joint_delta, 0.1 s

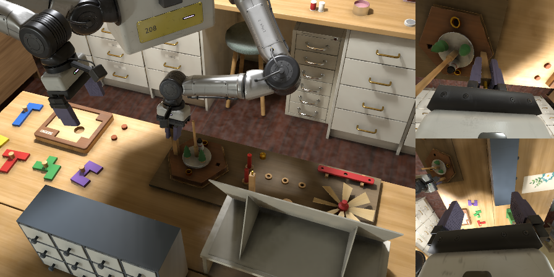R joints -7 122 16 127 -61 65 -2, 389 -343 525, 18 12 -98, 66 -75 3, 94. L joints 61 1 -117 122 -143 82 80, 200 -84 137, 15 -20 -97, -78 -63 0, 16. Torso joints 732. Base. Camera 1169 -419 1149, -63 30 -72, 47 88 -5

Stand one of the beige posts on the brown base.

R500500500500501501500500 L499500499498498498500520 B500500500
